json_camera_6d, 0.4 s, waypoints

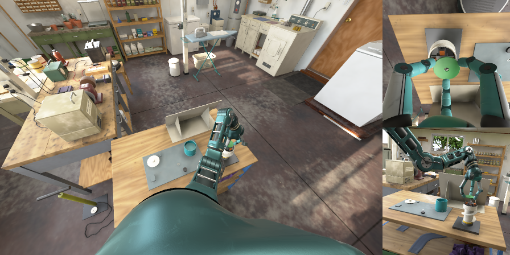R 233 93 784, 0 63 78, -99 -11 8, 53, tips 0 -34 152, 31 18 152, -29 17 152. Base. Camera 1713, 0 -63 -78
{"arm": {"position": [0.233, 0.093, 0.784], "rotation": [-0.137, 0.767, -0.626, -0.991, -0.109, 0.083], "gripper": 0.053, "thumb": [0.000, -0.034, 0.152], "index": [0.031, 0.018, 0.152], "middle": [-0.029, 0.017, 0.152]}, "base": [0.000, 0.000, 0.000]}

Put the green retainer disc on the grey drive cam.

{"arm": {"position": [0.242, 0.092, 0.787], "rotation": [-0.149, 0.772, -0.618, -0.989, -0.113, 0.097], "gripper": 0.038, "thumb": [0.000, -0.030, 0.151], "index": [0.024, 0.014, 0.151], "middle": [-0.023, 0.014, 0.150]}, "base": [0.000, 0.000, 0.000]}
